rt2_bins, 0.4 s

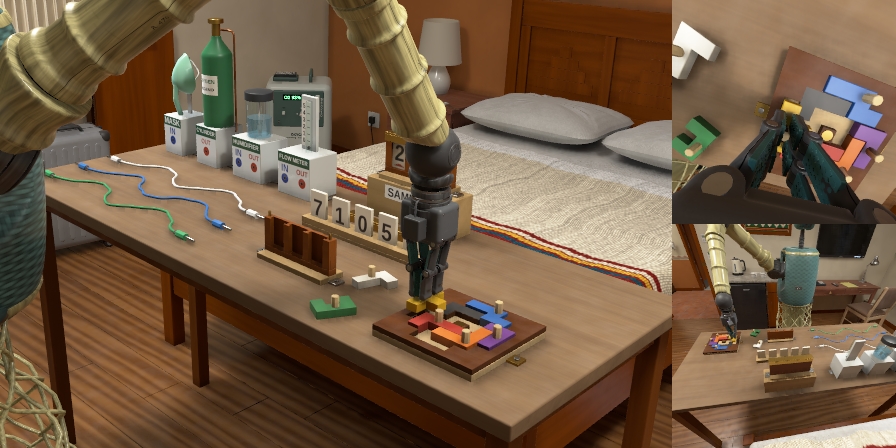R 682 -449 70, 1 0 -100, 21 -98 0, 8. Camera -189 -1414 665, 54 76 -36, 82 -57 1

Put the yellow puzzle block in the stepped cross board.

0 129 128 122 129 129 128 255
